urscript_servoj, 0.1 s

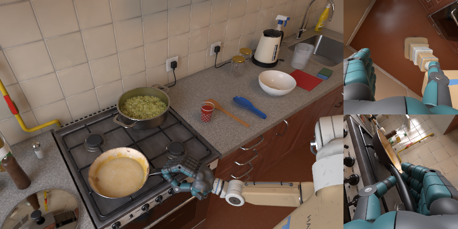R joints -29 18 92 23 29 25, 402 -440 88, 98 -18 4, -12 -45 88, 11, tips 0 -25 179, 43 12 183, 14 12 183, -14 12 183, -43 12 183. L joints 24 126 131 -47 85 -51, 282 338 493, 0 0 -100, 0 -100 0, 156, tips 0 97 180, 43 -93 183, 14 -93 183, -14 -93 183, -43 -93 183. Torso joints 664. Camera 295 138 913, 13 -73 -67, -98 -18 0
servoj([-0.5095, 0.3070, 1.6018, 0.4034, 0.5000, 0.4335]) # right
rq_move(237) # right
set_thumb([0.000, -0.025, 0.179]) # right
set_index([0.043, 0.012, 0.183]) # right
set_middle([0.014, 0.012, 0.183]) # right
set_ring([-0.014, 0.012, 0.183]) # right
set_little([-0.043, 0.012, 0.183]) # right
servoj([0.4169, 2.1952, 2.2946, -0.8288, 1.4902, -0.8835]) # left
rq_move(0) # left
set_thumb([0.000, 0.097, 0.180]) # left
set_index([0.043, -0.093, 0.183]) # left
set_middle([0.014, -0.093, 0.183]) # left
set_ring([-0.014, -0.093, 0.183]) # left
set_little([-0.043, -0.093, 0.183]) # left
set_torso([0.664])

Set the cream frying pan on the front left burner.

servoj([-0.5137, 0.3090, 1.6144, 0.4129, 0.4826, 0.4231]) # right
rq_move(255) # right
set_thumb([0.000, -0.023, 0.179]) # right
set_index([0.043, 0.011, 0.183]) # right
set_middle([0.014, 0.011, 0.183]) # right
set_ring([-0.014, 0.011, 0.183]) # right
set_little([-0.043, 0.011, 0.183]) # right
